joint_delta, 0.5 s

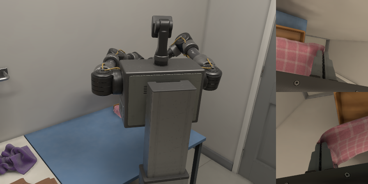R joints 104 5 -129 101 -70 -32 159, 624 -160 990, 64 -24 -73, -29 80 -52, 2. L joints 91 -11 -114 47 -40 -5 3, 740 -95 991, 54 -31 -78, 33 -78 53, 2. Torso joints 798. Base. Camera -1062 354 1755, 89 -20 -41, -21 -98 4

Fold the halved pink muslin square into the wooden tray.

R470517490486482432473501 L468479497462554470498501 B500500500
